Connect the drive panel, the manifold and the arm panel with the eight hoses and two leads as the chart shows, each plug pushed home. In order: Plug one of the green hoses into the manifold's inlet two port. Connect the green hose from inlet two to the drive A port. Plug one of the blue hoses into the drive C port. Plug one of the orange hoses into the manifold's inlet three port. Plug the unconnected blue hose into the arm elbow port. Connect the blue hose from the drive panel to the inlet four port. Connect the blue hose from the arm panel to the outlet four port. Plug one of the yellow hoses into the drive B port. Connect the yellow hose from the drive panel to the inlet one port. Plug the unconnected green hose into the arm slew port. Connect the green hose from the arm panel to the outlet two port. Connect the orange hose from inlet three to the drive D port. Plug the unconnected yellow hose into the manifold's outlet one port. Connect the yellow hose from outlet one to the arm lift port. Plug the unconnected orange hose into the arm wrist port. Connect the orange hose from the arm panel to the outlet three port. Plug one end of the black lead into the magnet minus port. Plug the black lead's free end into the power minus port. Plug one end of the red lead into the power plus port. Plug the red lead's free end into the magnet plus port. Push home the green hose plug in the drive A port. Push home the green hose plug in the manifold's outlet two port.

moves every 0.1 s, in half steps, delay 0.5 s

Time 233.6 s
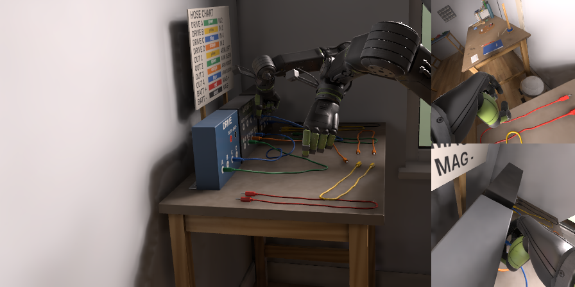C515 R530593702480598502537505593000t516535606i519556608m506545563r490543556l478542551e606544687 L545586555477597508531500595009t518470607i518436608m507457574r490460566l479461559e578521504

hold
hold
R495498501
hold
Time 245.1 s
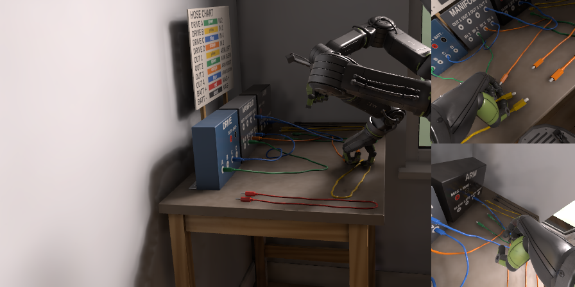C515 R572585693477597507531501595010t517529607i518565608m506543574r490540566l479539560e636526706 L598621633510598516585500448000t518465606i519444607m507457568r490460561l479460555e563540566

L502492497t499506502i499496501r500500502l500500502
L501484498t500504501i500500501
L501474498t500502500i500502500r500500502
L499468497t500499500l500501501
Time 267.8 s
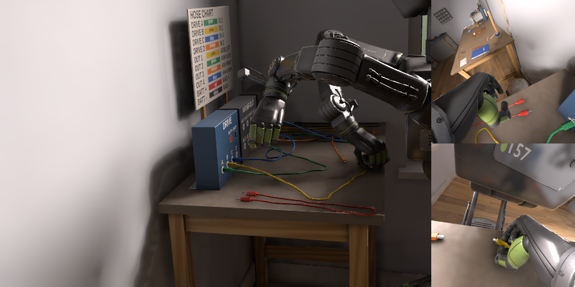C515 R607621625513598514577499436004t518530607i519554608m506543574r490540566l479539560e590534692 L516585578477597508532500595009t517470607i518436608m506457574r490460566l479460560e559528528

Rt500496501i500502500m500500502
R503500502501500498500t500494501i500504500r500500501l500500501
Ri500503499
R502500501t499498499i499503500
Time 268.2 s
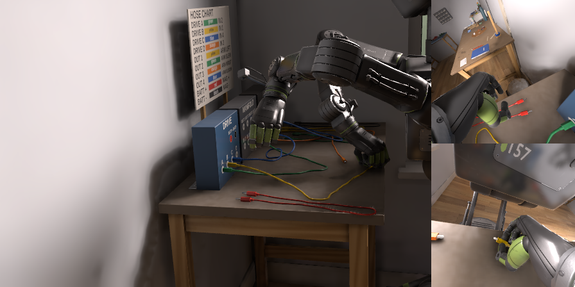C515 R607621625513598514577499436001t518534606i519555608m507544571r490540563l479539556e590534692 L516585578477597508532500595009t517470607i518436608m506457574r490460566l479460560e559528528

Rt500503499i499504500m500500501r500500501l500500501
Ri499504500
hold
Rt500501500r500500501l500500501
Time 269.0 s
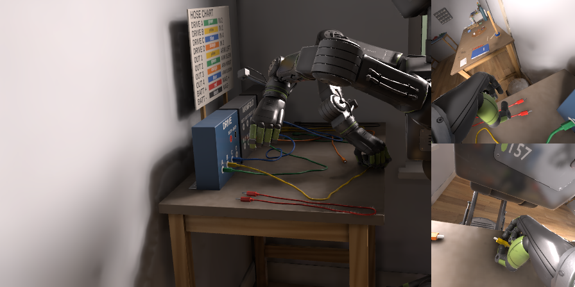C515 R607621625512598514577499436007t518531606i518562608m507544573r490540565l479539559e590534692 L516585578477597508532500595009t517470607i518436608m506457574r490460566l479460560e559528528

Ri501495500
Rt500502498i500496497m500500499r500500499l500500499
Rt501508495i502491494m500500497r500500497l500500498
Rt502514491i503487491l501500497
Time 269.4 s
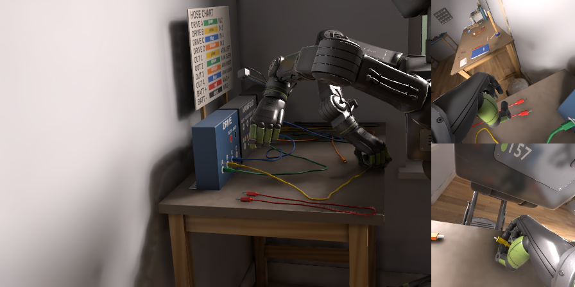C515 R607621625512598514577499436005t518533606i518561608m507543574r490540566l479539559e590534692 L516585578477597508532500595009t517470607i518436608m506457574r490460566l479460560e559528528

Ri502488493m500500497r500500497
Rt502514493i503487493m500500497r500500497l501501498
Rm500500497l500500498
Ri501486492m500500497r500500497l500500498
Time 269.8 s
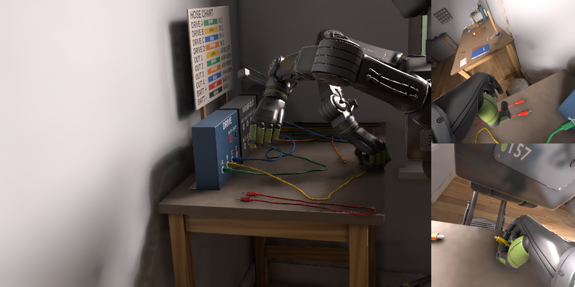C515 R607621625512598514577500436001t518534606i519558608m507543574r490540566l478539559e590533692 L516585578477597508532500595009t517470607i518436608m506457574r490460566l479460560e559528528

Rm500500497r500500497l500500498
hold
Rm500500497r500501497l500501498
hold
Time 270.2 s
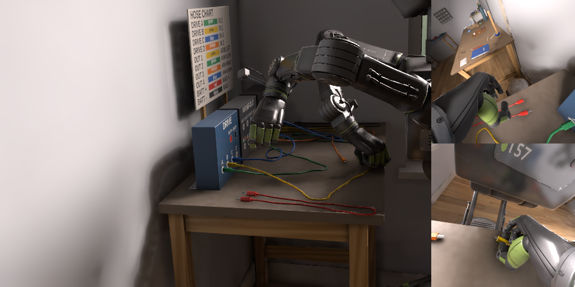C515 R607621625512598514577500436000t518536605i519557607m507544570r490540562l479540556e590534692 L516585578477597508532500595009t517470607i518436608m506457574r490460566l479460560e559528528

R502496501 L500498493
R502490501m500501498r499501499l500501498 L497498482
R502480501500498500500 L491496464
R498468503500494500500 L484496449
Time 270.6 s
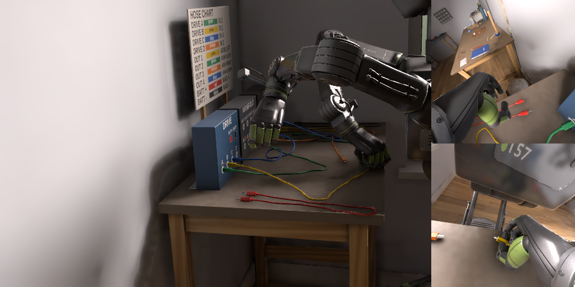C515 R607621625512598514577499436000t518536606i520557607m507544566r491540559l479540554e590534692 L516585578477597508532500595009t517470607i518436608m506457574r490460566l479460560e559528528

R490460508499482502500r500502499 L483498439
R481456512499470502500 L481498438
R474456517499458502500 L486498450
R469460521501450503500 L491498464
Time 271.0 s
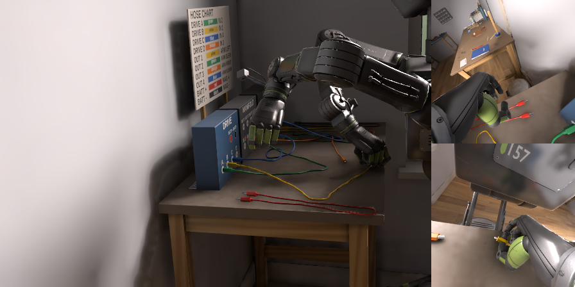C515 R607619625512598514577500436000t518536606i520557607m507544564r490541557l478541551e591533692 L515585575477597508532500595009t517470607i518436608m506457574r490460566l479460560e559528526

R465464524501446503500 L497498482
R461466526499446502500 L500496496
R454470531499448502500
R443478534501450503500
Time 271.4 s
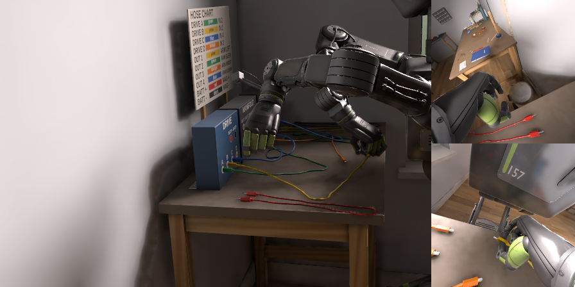C515 R604611627509598515587500450000t518536606i520557608m507545563r490543556l478542551e592530692 L511585562477597508532500595009t517470607i518436608m506457574r490460566l479460560e563532516

R432486536501452503500
R423490540499454502500
R418494544499454502500
R417494546501454503500
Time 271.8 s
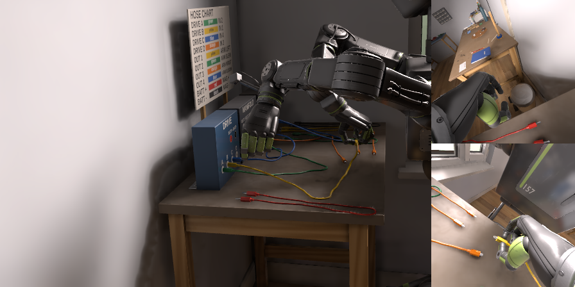C515 R595603632501599516599501488000t518536606i520557608m507545563r490543556l478542551e591529688 L510586558477597508532500595009t517470607i518436608m506457574r490460566l479460560e565533513

R418496544501454503500
R421496544499454502500e496500486
R423500543499452502500e501484479
R427502541500448504500e500488484
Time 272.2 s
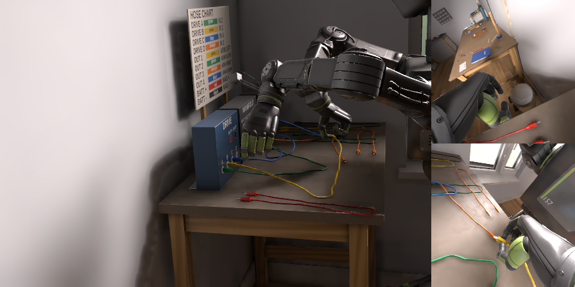C515 R579600640494599514597502523000t518536606i520557608m507545563r490543556l478542551e590530686 L510585558477597508532500595009t517470607i518436608m506457574r490460566l479460560e565533513

R430506535498446503500e498502496
R435510536499446502500e498508503
R438518533499448502500
R445530530499452502500
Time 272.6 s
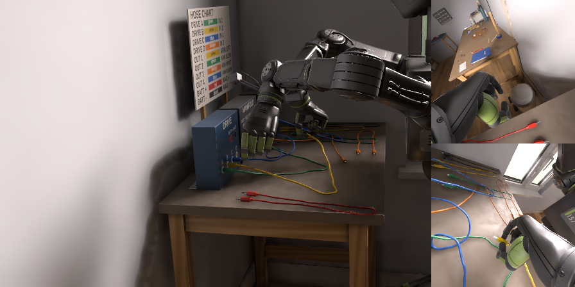C515 R561599649490599510584503555000t518536606i520557608m507545563r490543556l478542551e588532684 L510586558477597508532500595009t517470607i518436608m506457574r490460566l479460560e565533513

R455536525499462502500
R464536518498472503500
R476526514498482503500
R486514508499490502500e496518507
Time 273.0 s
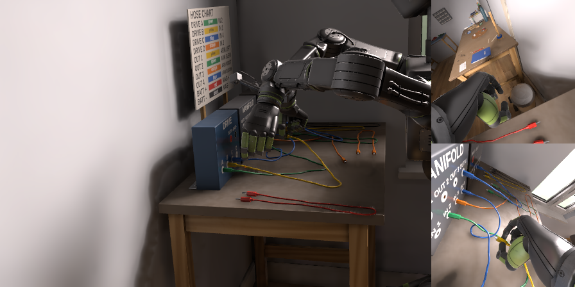C515 R545601657487599504556504583000t518536606i520557608m507545563r490543556l478542551e588532683 L510585558477597508532500595009t517470607i518436608m506457574r490460566l479460560e565533513

R495504504
hold
R502498501
hold
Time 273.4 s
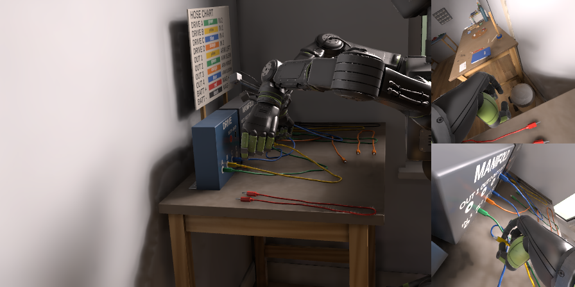C515 R536609661486599500533505594000t518536606i520557608m507545563r490543556l478542551e587536685 L510585558477597508532500595009t517470607i518436608m506457574r490460566l479460560e565533513

hold
R487498506
R472496512501502503500
R461496514
R459496515501502503500
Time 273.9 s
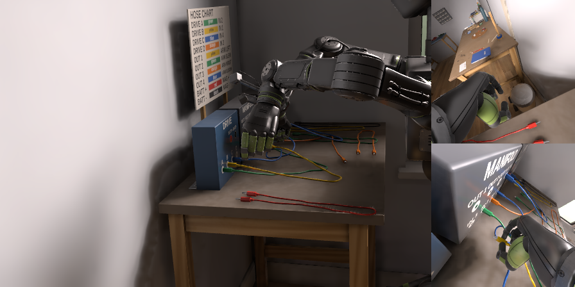C515 R534610661485599499530505595000t518536606i520557608m507545563r490543556l478542551e587538686 L510585558477597508532500595009t517470607i518436608m506457574r490460566l479460560e565533513

R464498514
R471498510e492518486
R479498508e494522494
R487498506e495520497
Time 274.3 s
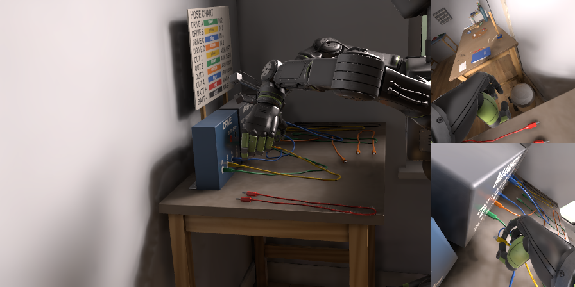C515 R530609663484599499531506595000t518536606i520557608m507545563r490543556l478542551e586539685 L510585558477597508532500595009t517470607i518436608m506457574r490460566l479460560e565533513

R490498506e495518497
R492498505e495516497
R495496504e496516500
R495498504t503514492
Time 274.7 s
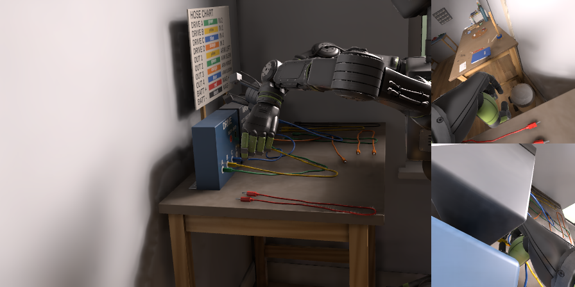C515 R522609665484599500532506595000t518536606i520557608m507545563r490543556l478542551e584543681 L510585558477597508532500595009t517470607i518436608m506457574r490460566l479460560e565533513

R495498504
hold
hold
R495496504
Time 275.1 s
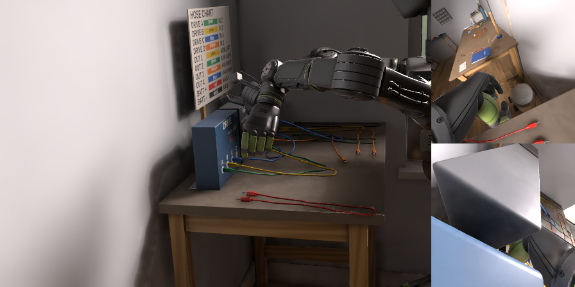C515 R520609666484599500532505595000t518536606i520557608m507545563r490543556l478542551e583546681 L510585558477597508532500595009t517470607i518436608m506457574r490460566l479460560e565533513

R494496506e495512497
R492496505e495516497 L502498501
R492498505e497514498
R492498505
hold
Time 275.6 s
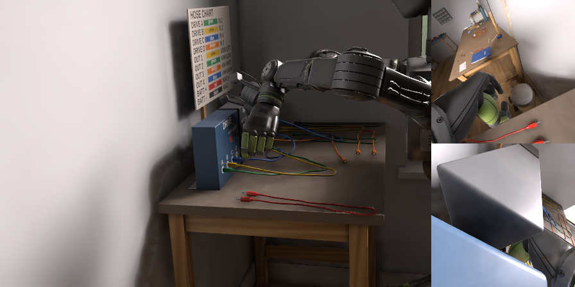C515 R519609666484599500532506595000t518536606i520557608m507545563r490543556l478542551e583548681 L510585558477597508532500595009t517470607i518436608m506457574r490460566l479460560e565533513

hold
hold
R495496504
Re498508496
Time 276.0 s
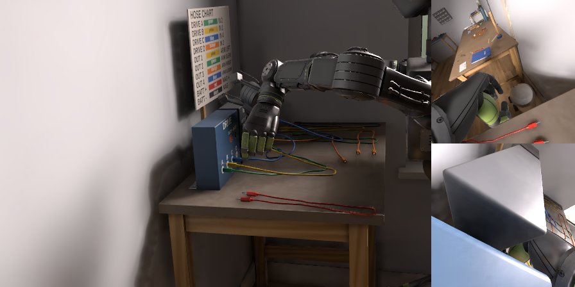C515 R518609666484599500532506595000t518536606i520557608m507545563r490543556l478542551e582550681 L510585558477597508532500595009t517470607i518436608m506457574r490460566l479460560e565533513

R492496505
R491498507e496512495
Re498510499
hold
hold
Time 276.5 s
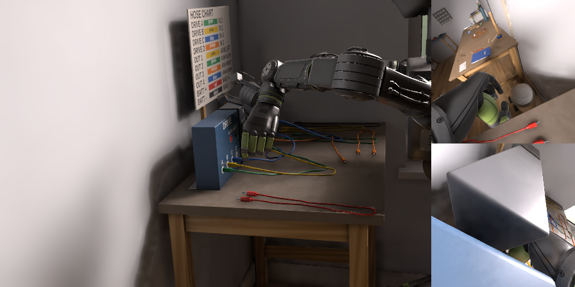C515 R518609667484599500532506595000t518536606i520557608m507545563r490543556l478542551e582551681 L510585558477597508532500595009t517470607i518436608m506457574r490460566l479460560e565533513

Rt505514493
hold
R501498503
R506496501
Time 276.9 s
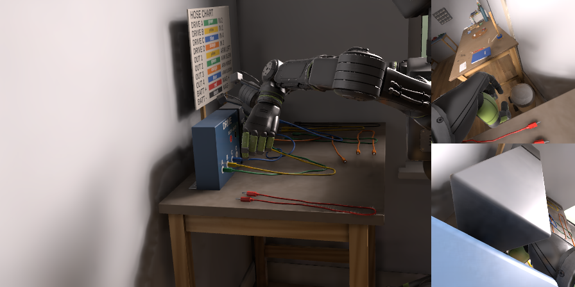C515 R518609667484599500532506595000t517536606i520557608m507545563r490543556l478542551e582553681 L510585558477597508532500595009t517470607i518436608m506457574r490460566l479460560e565533513

R507496500
hold
hold
hold
hold
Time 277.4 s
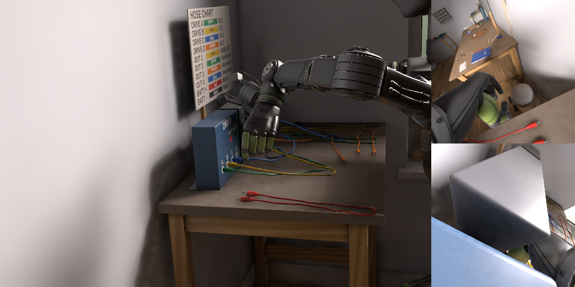C515 R518609667483599500532506595000t517536606i520557608m507545563r490543556l478542551e582553681 L510585558477597508532500595009t517470607i518436608m506457574r490460566l479460560e565533513

R503498502501500503500t502507497i501492496
R503498502502500504500t499500500i500499500
Rt500498500i500502500
R502498501t500496500i499504500
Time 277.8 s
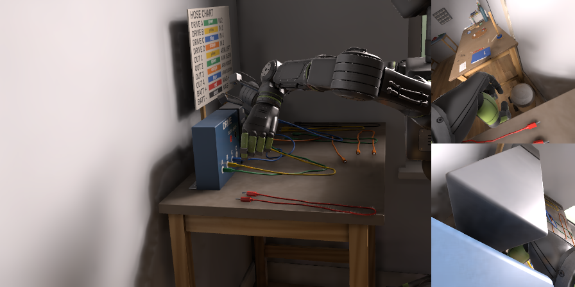C515 R518609667483599500532506595000t519536606i520557608m507545563r490543556l478542551e582552682 L510586558477597508532500595009t517470607i518436608m506457574r490460566l479460560e565533513

R502498501498500499500t500494501i499507499m500499503r500499502l500499501
R502494501499500497500t499494501i498506499m500500506r500496504l501498505
R503486502t499498500i498503500m500498507r500499505l500499504
R510480499t499501499m500500506r500499503l501498504
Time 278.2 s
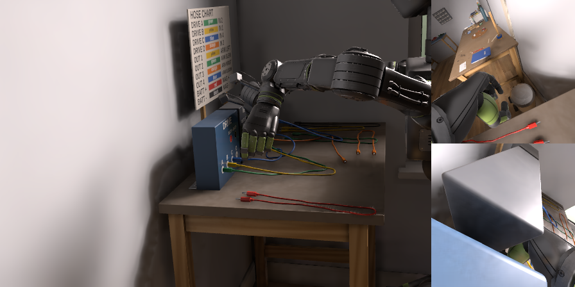C515 R518609667482598501531505595001t518535607i520557608m507545563r490543556l478542551e582552683 L510585558477597508532500595009t517470607i518436608m506457574r490460566l479460560e565533513

R526474495499500502500m499500505r500501504l500499504e510470515
R544470489500500504500l501499504e515456523
R560470482502500508500r500501503e520446526
R566476479502500508500m500500501r500500502e521450524
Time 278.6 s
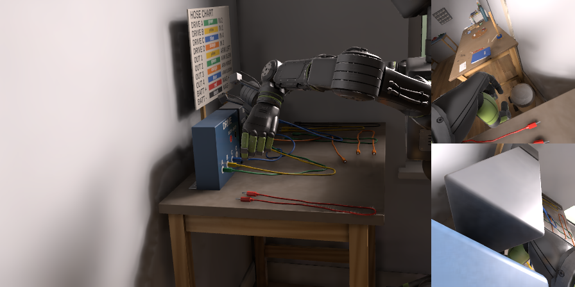C515 R518608667483599501532505595011t518528607i519564607m507544567r490541559l479540553e582552682 L510586558477597508532500595009t517470607i518436608m506457574r490460566l479460560e565533513

R554482483501500505500l500500501e515464514
R533490492m500500501r500499501e510478506
R514494496r500499501
hold
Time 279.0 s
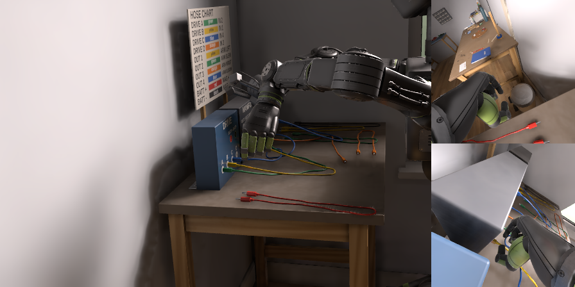C515 R525603665481598501531505595009t517530606i518564608m506544573r490541563l479539558e584546685 L510586558477597508532500595009t517470607i518436608m506457574r490460566l479460560e565533513

hold
hold
hold
R506486506t500497500i500503499
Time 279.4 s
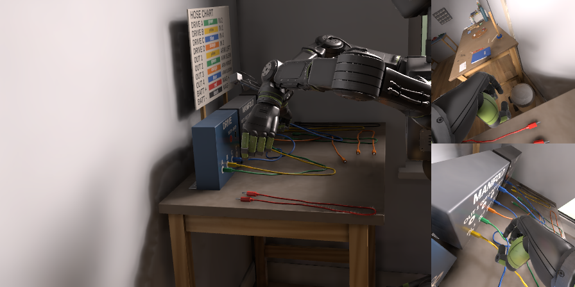C515 R534600662477597502531505595009t517530606i518564608m506543574r490541565l479539559e588537689 L510586558477597508532500595009t517470607i518436608m506457574r490460566l479460560e565533513

R511470513e513472505
R517450526500502500500i500502500e524452510
R523436537e530452520
R532442552501504498500e537460536
R541458568502506497500e548452540
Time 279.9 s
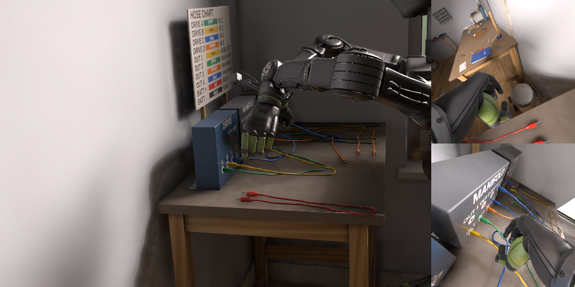C515 R534600662477597502531505595009t517530606i518564608m506543574r490540566l479539559e588537689 L510586558477597508532500595009t517470607i518436608m506457574r490460566l479460560e565533513

R551478583502506497500e559446542
R557490592501506498500e563460554
R561496597502506497500
R560498598502508497500
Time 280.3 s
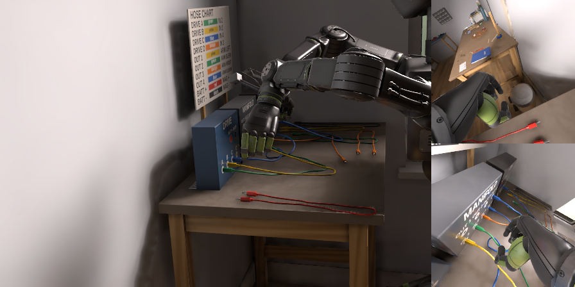C515 R537591666477597502532505595013t517527606i518567608m506543574r490540566l479539559e593529692 L510585558477597508532500595009t517470607i518436608m506457574r490460566l479460560e565533513

R560500596502508497500
R557504589502506497500
R547518574502506497500
R536534556
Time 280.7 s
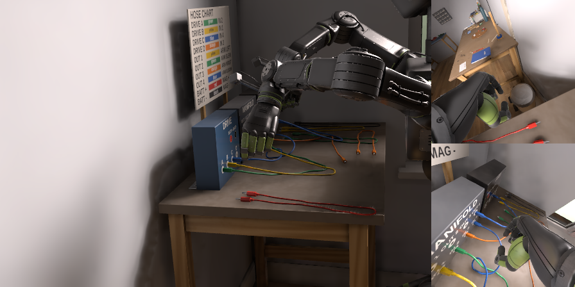C515 R547585683479598504536504593013t517527606i518567608m506543574r490540566l479539559e605519703 L510585558477597508532500595009t517470607i518436608m506457574r490460566l479460560e565533513

R526552539503504499500
R517562526
R514564520
R513560517
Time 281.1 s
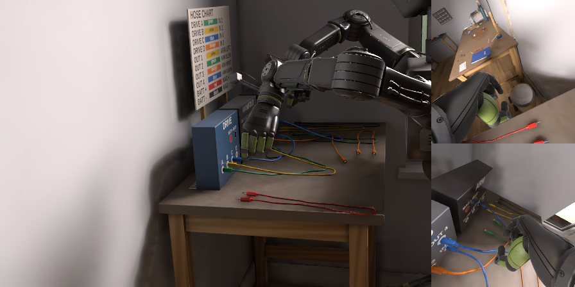C515 R560586704481598506540502591013t517527606i518567608m506543574r490540566l479539559e619520717 L510585558477597508532500595009t517470607i518436608m506457574r490460566l479460560e565533513

R511544513
R508528510501502498500
R505512503
R503502499500500500500
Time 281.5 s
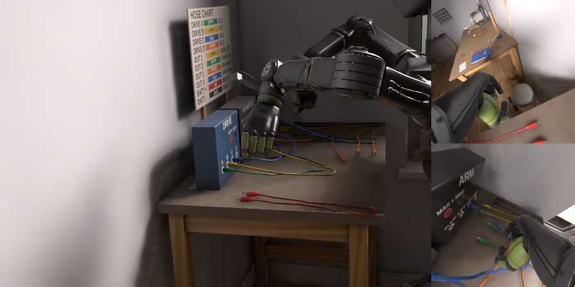C515 R565596714482598508543501590013t517527606i518567608m506543574r490540566l479539559e623526724 L510585558477597508532500595009t517470607i518436608m506457574r490460566l479460560e565533513

hold
hold
hold
R490508506
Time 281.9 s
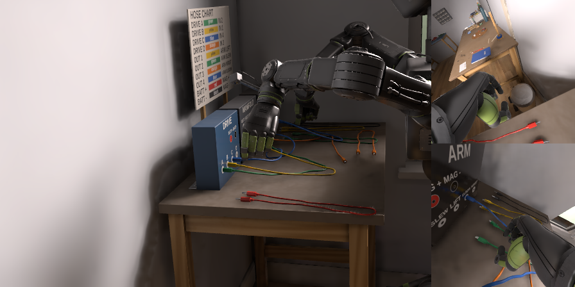C515 R567607717483598508544500590013t517527606i518567608m506543574r490540566l479539559e623531726 L510585558477597507532500595009t517470607i518436608m506457574r490460566l479460560e565533513

R477520512
R464532518500498500500
R460540521e474542501
R470540515e479544504
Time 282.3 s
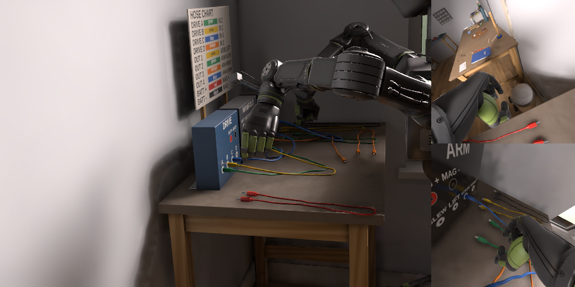C515 R568607717483598508544500590013t517527606i518567608m506543574r490540566l479539559e623531726 L510585558477597508532500595009t517470607i518436608m506457574r490460566l479460560e565533513

R488534509
R496522502
R502516501
hold
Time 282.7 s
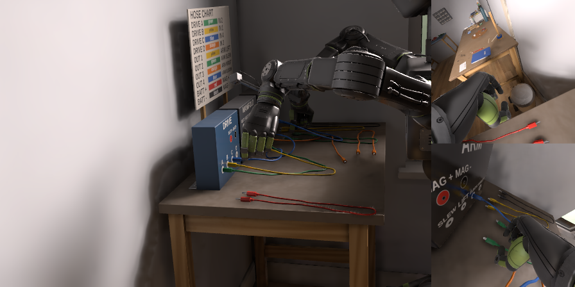C515 R561613720483598508543500590013t517527606i518567608m506543574r490540566l479539559e619534725 L510585558477597508532500595009t517470607i518436608m506457574r490460566l479460560e565533513

R501502498
R501498498
hold
hold
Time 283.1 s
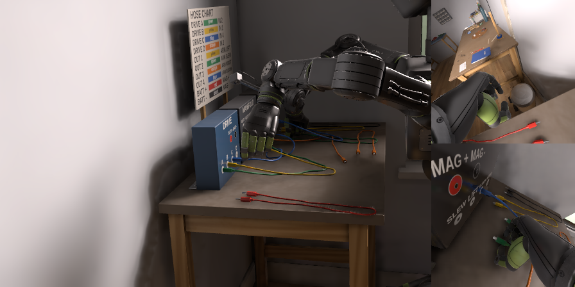C515 R558620721483598508543500590013t517527606i518567608m506543574r490540566l479539559e616541726 L510585558477597507532500595009t517470607i518436608m506457574r490460566l479460560e565533513

hold
Rt500505500i500495500
hold
Ri500495500
Ri501495500
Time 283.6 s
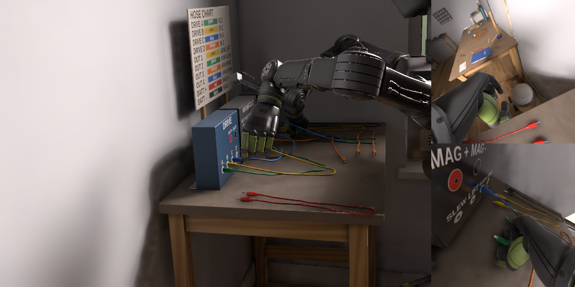C515 R558620721483598508543500590013t517527606i518567608m506543574r490540566l479539559e615541726 L510585558477597508532500595009t517470607i518436608m506457574r490460566l479460560e565533513

Ri501495500
Rt500497500i501494499
Rt500496500i500494499
Ri500495500
Ri500495500
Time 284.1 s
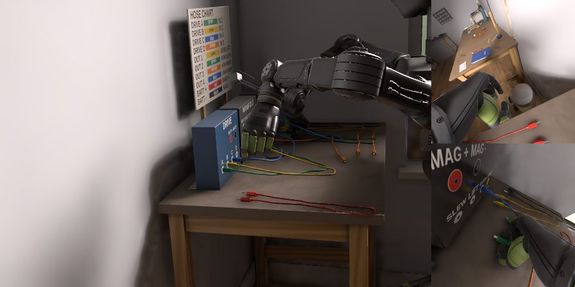C515 R558620721483598508543500590006t517532606i518562608m506543574r490540566l479539559e615541726 L510585558477597508532500595009t517470607i518436608m506457574r490460566l479460560e565533513

Rt500501500i500500499
Rt501507498i501495497m500500499r500500499l500501499
Rt501513495i502491493m500500497r500500497l501500497
Rt502515493i503487491
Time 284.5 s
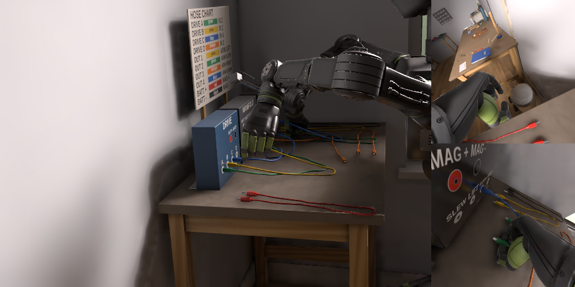C515 R558620721483598508543500590005t517529606i519556608m506543574r490540566l479539559e615541726 L510585558477597507532500595009t517470607i518436608m506457574r490460566l479460560e565533513

Rm500500497r500500497l501500497
Rt501514493i504484490m500500497r500500497l501500497
Rm500500497
Rt500513493m500500497r500500497l500500498
